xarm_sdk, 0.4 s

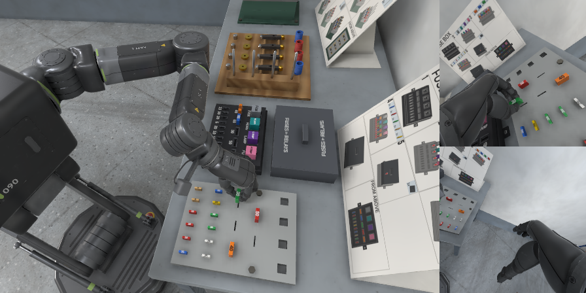R 396 -184 322, 0 0 -100, 100 0 0, 96, tips 15 -12 123, 21 106 124, 4 106 125, -13 107 122, -28 104 102. L 540 189 46, 3 0 -100, -96 -27 -3, 4, tips 15 -37 124, 24 -55 126, 6 -56 125, -10 -40 62, -21 -40 56. Base. Camera 663 -86 655, -30 51 -81, 90 43 -6
right.set_servo_cartesian([396.2, -184.4, 321.6, -179.8, -0.1, 90.0])
right.set_gripper_position(850)
right.move_thumb(14.9, -12.0, 123.1)
right.move_index(21.1, 105.6, 124.2)
right.move_middle(3.9, 106.3, 125.3)
right.move_ring(-12.6, 106.7, 121.6)
right.move_little(-28.1, 104.3, 102.2)
left.set_servo_cartesian([540.3, 189.2, 46.2, -178.3, -0.6, -74.5])
left.set_gripper_position(33)
left.move_thumb(14.6, -36.8, 124.2)
left.move_index(24.2, -55.0, 125.5)
left.move_middle(5.9, -56.2, 125.3)
left.move_ring(-10.0, -40.1, 61.7)
left.move_little(-21.3, -39.8, 56.0)
base.move(0.0, 0.0, 0.0)

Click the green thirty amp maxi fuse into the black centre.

right.set_servo_cartesian([395.7, -184.4, 321.8, -179.9, -0.1, 90.0])
left.set_servo_cartesian([508.5, 257.5, 88.9, -178.3, -0.5, -74.5])
left.set_gripper_position(0)
left.move_thumb(16.8, -55.8, 117.5)
left.move_index(21.8, -44.6, 121.7)
left.move_middle(5.4, -46.8, 121.3)
left.move_ring(-9.9, -41.2, 57.3)
left.move_little(-21.0, -40.5, 52.5)
base.move(0.1, 0.0, 0.0)
